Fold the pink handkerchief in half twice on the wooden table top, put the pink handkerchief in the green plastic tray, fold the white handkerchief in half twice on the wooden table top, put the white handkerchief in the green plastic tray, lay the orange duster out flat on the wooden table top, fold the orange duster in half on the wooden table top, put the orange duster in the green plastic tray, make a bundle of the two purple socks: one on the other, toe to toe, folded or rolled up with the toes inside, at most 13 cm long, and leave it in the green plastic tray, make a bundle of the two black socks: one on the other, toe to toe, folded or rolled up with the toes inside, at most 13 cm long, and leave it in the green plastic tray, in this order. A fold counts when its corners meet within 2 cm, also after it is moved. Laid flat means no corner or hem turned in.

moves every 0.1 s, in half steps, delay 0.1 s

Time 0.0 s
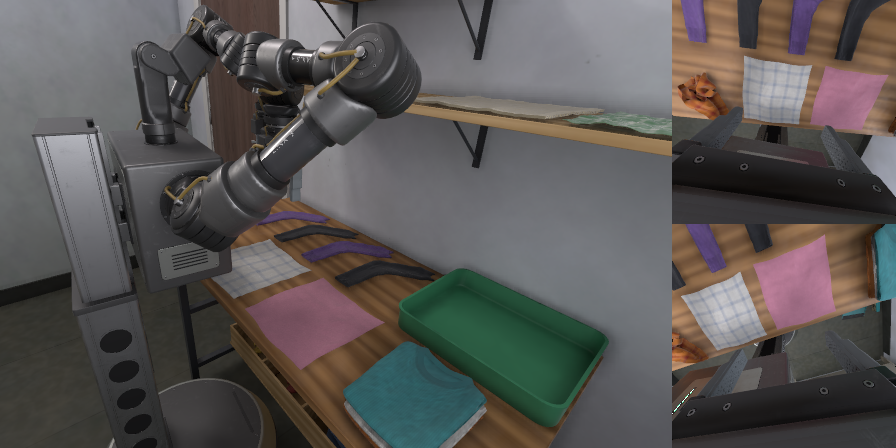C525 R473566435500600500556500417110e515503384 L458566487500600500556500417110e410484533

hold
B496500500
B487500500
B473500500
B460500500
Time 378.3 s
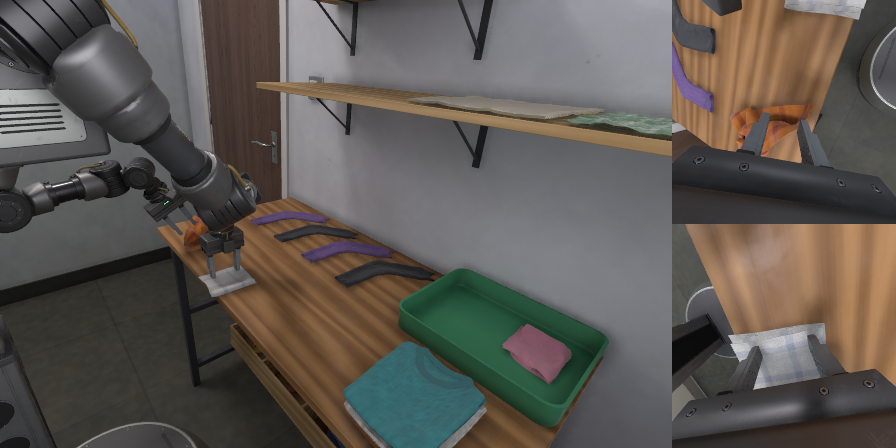C525 R425645473500600500575500567064e448565415 L389625503540588526434547442040e311585439

R487500489500486500500
R492502494
R496500498500496500500
R500500500
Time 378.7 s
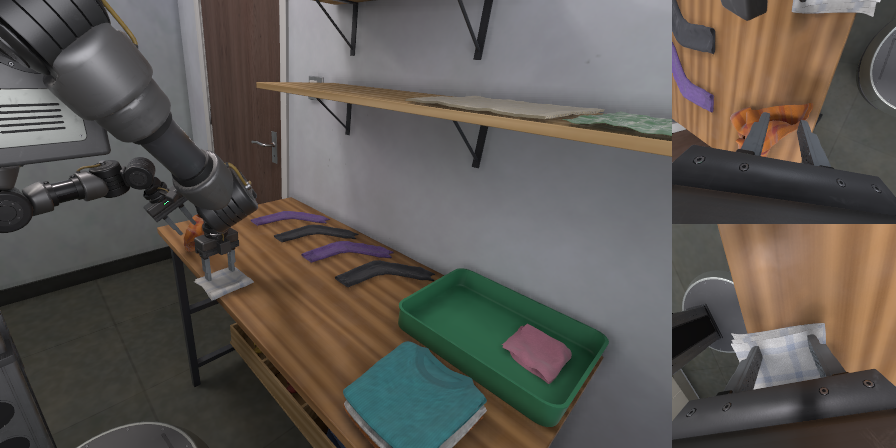C525 R422645471500600500568500573064e448565415 L389625504540588526434547442040e311585439

hold
hold
hold
hold
R502502500
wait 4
R500490500 L503502488500500498500
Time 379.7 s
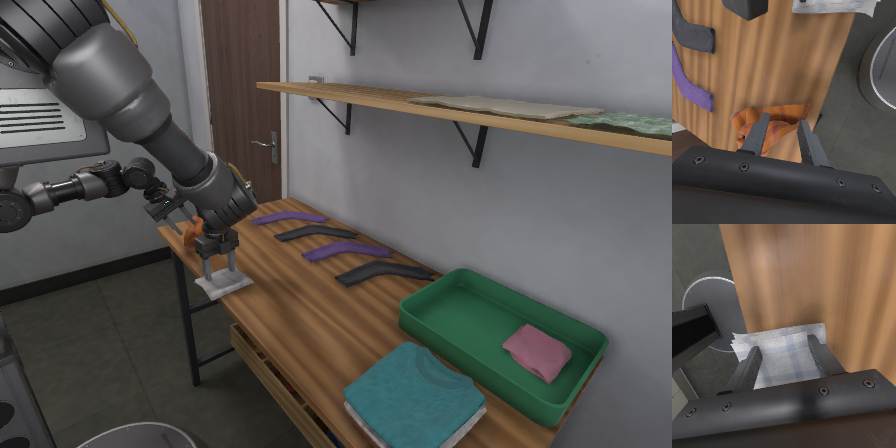C525 R422645471500600500568500574064e448565415 L389625503540588526434547442040e311585439

R502480500 L508504474500500496503
R500474500 L510504467500502496500
R500474500 L512504463500502494500
R500472500504502498500e508494501 L515504459501502492500
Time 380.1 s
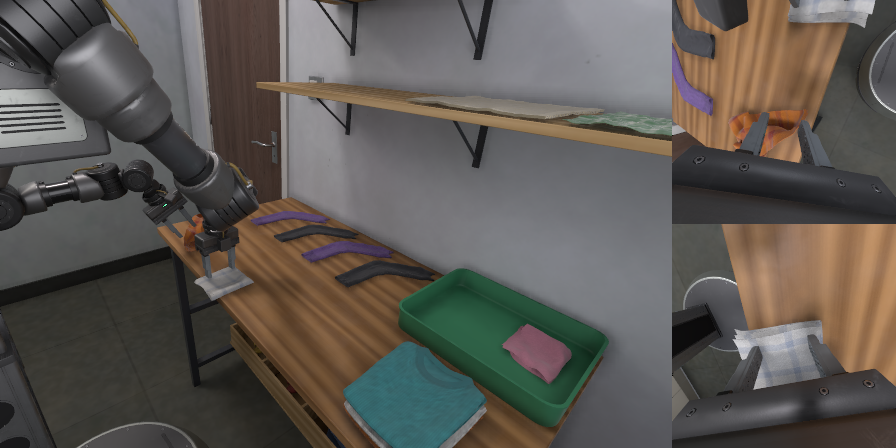C525 R423642471500600501568500574064e449565415 L390626500541587526434548442043e305585441

R504472496508504495497e522494493 L515508453503502492500
R507472480517506489500e545496479 L518510445505502490500e471492484
R510472465523506487500e557500462 L518512439505502488500e480492469
R515474447527506486500e562504444 L518512437507502488500
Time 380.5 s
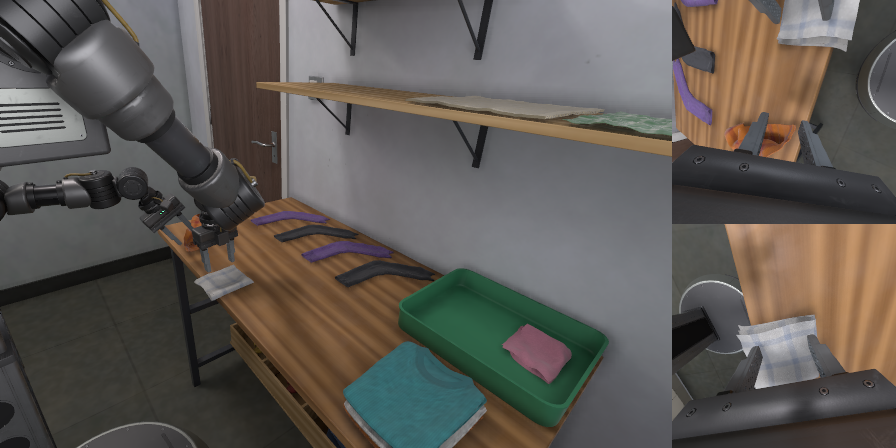C525 R423637470504600507569492572061e453564413 L393628490547584526436553444043e298583440

R518476437531508484496e560502440 L520512433509502489500
R514486435531506482500e552504439 L524514433507502488500
R506494440533502480500e538508440 L528514436505502488500
R500502444531500478500e535500454 L532512442505502490500
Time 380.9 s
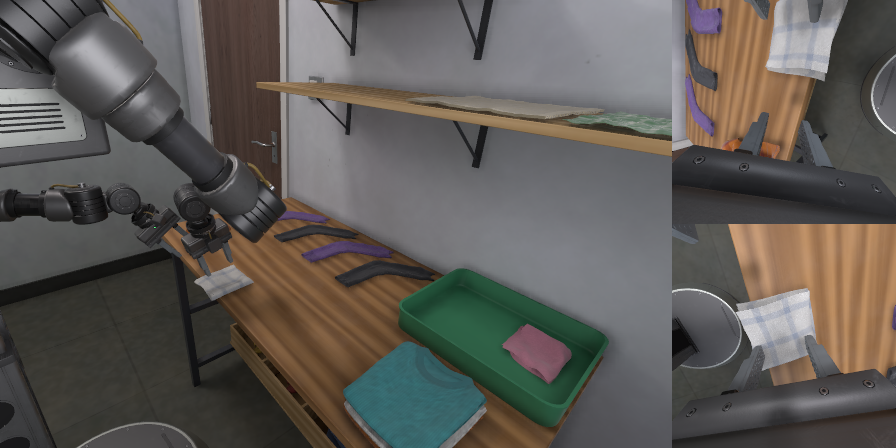C525 R426632458516595527570470564057e465564402 L397630477554579529440560447043e297581431

R494506443530498476500e536476494 L532512446503502492500
R489508445530498474500 L529510450502502494500
R487510449528496476500 L523514455502502494500
R480514461525496478500 L511518461505502490500
